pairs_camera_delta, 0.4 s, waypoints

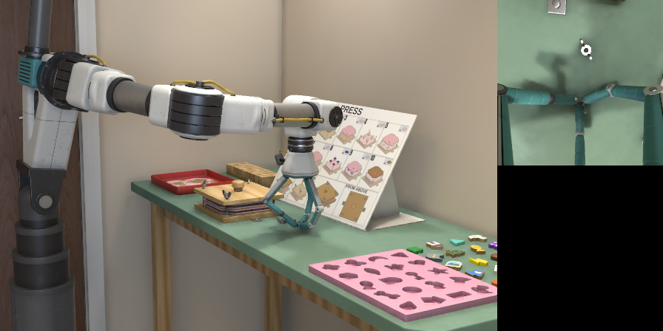R 119 165 1911, 0 98 19, 100 -1 8, 10, tips 0 -11 167, 11 6 167, -9 5 167. Base. Camera 518, 0 -98 -19

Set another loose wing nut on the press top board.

position x=-4 y=-71 z=-4 rotation rx=+0.0 ry=+2.5 rz=+0.5 grip=-10 thumb thumb_x=+0 thumb_y=+3 thumb_z=-1 index index_x=-5 index_y=-3 index_z=-2 middle middle_x=+3 middle_y=-2 middle_z=-2 | base forward=+0 left=+0 turn_left=+0.0
